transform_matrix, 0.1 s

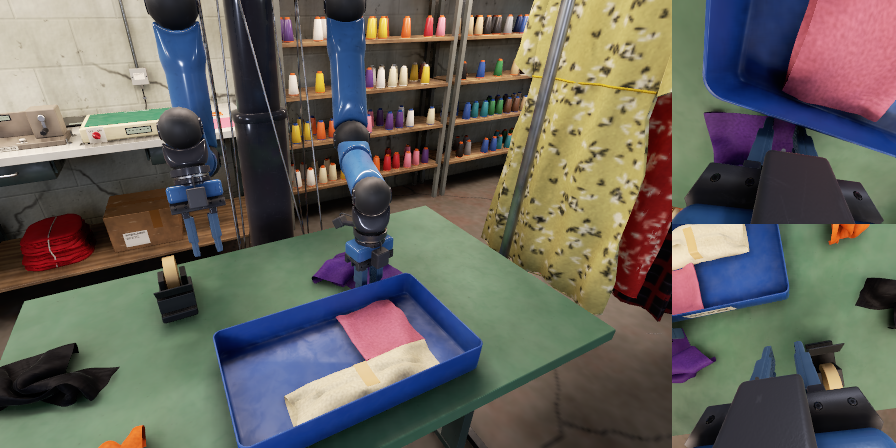R 472 -264 166, 37 0 -93, 0 -100 0, 30. L 545 50 19, -1 1 -100, 17 -99 -1, 30. Base. Camera 1117 -287 548, -79 36 -49, 42 91 -1
right matrix: 0.929 -0.001 0.371 0.472 -0.001 -1.000 0.000 -0.264 0.371 0.000 -0.929 0.166; gripper: 0.030
left matrix: 0.985 0.170 -0.007 0.545 0.170 -0.985 0.006 0.050 -0.006 -0.007 -1.000 0.019; gripper: 0.030
base: 0.000 0.000 0.000

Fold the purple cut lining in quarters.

left matrix: 0.985 0.171 -0.008 0.545 0.171 -0.985 -0.002 0.052 -0.008 0.001 -1.000 0.019
